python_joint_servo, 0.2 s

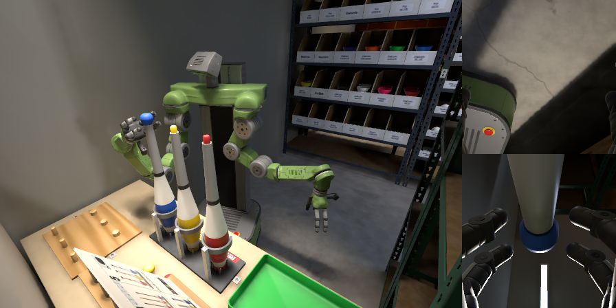R joints 6 15 40 99 108 -65 -103, 527 -33 1101, 32 80 51, -93 37 0, 52, tips 19 -34 147, 18 34 147, -18 34 147, -18 -34 147. L joints 74 -30 86 50 130 135 -105, 187 561 532, 0 0 -100, 94 33 0, 126, tips 18 74 147, 18 -74 147, -18 -74 147, -18 74 147. Torso joints 358. Base. Camera 1125 484 1341, -84 -31 -45, -32 95 -5
right.servo_j([0.099, 0.257, 0.705, 1.727, 1.889, -1.134, -1.798])
right.gripper.move(0.052)
right.move_thumb(0.019, -0.034, 0.147)
right.move_index(0.018, 0.034, 0.147)
right.move_middle(-0.018, 0.034, 0.147)
right.move_ring(-0.018, -0.034, 0.147)
left.servo_j([1.289, -0.520, 1.497, 0.876, 2.267, 2.357, -1.834])
left.gripper.move(0.126)
left.move_thumb(0.018, 0.074, 0.147)
left.move_index(0.018, -0.074, 0.147)
left.move_middle(-0.018, -0.074, 0.147)
left.move_ring(-0.018, 0.074, 0.147)
torso.move(0.358)
base.move(0.000, 0.000, 0.000)

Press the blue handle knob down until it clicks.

right.servo_j([0.165, 0.255, 0.743, 1.726, 1.931, -1.200, -1.639])
right.move_middle(-0.018, 0.033, 0.147)
